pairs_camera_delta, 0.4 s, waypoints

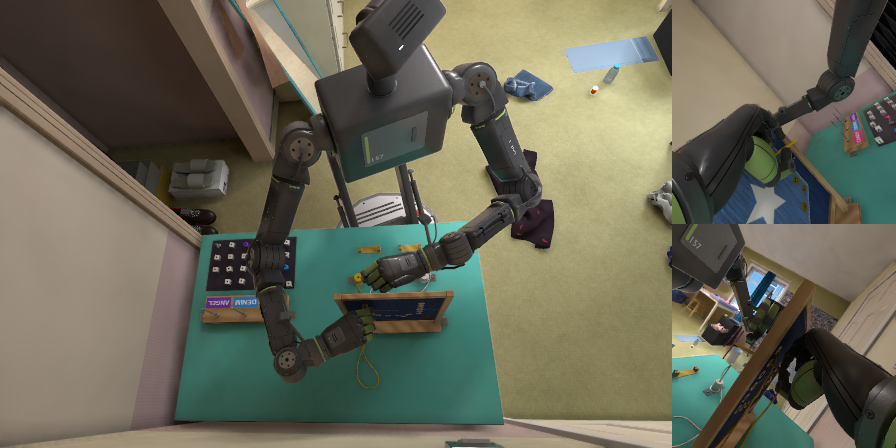R 85 223 951, 72 -9 69, 51 -60 -62, 0, tips 17 37 107, 19 52 109, 6 45 63, -10 43 56, -22 42 51. L 85 146 974, -56 57 60, 77 10 63, 6, tips 18 -32 107, 18 -62 108, 7 -43 74, -10 -40 66, -21 -39 59. Base. Camera 1206, -14 -40 -91

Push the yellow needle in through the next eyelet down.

R: position x=-1 y=-2 z=+1 rotation rx=+0.1 ry=+0.1 rz=-0.1 thumb thumb_x=+2 thumb_y=+11 thumb_z=-5 index index_x=+3 index_y=-12 index_z=-10 middle middle_x=+0 middle_y=+0 middle_z=+0 ring ring_x=+0 ring_y=+0 ring_z=+0 little little_x=+0 little_y=+0 little_z=+0 | L: position x=+1 y=+0 z=+0 grip=+1 thumb thumb_x=+0 thumb_y=+0 thumb_z=+0 index index_x=+0 index_y=+0 index_z=+0 middle middle_x=+0 middle_y=+0 middle_z=+0 ring ring_x=+0 ring_y=+0 ring_z=+0 little little_x=+0 little_y=+0 little_z=-1 | base forward=+0 left=+0 turn_left=+0.0
